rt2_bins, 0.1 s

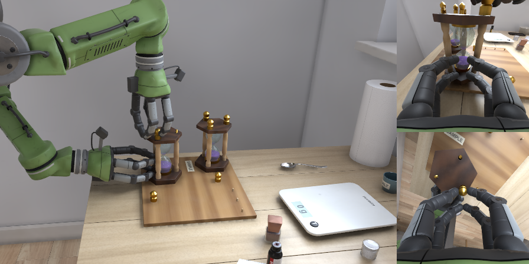R 444 51 158, 0 0 -100, 50 -86 0, 14, tips 18 -14 147, 18 15 147, -18 6 147, -18 -7 147. L 437 85 49, 98 11 -16, 11 -99 1, 13, tips 18 15 146, 18 -15 146, -18 -16 146, -18 15 146. Base. Camera 414 -733 506, 16 90 -41, 99 -16 4

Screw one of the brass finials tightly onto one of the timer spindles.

0 127 129 128 128 129 113 255 128 130 128 128 125 127 128 125 127 128 131 127 128 128 128 128 128 128 227 128 128 128 128 128 128 128 128 128 128 128 128 128 128 128
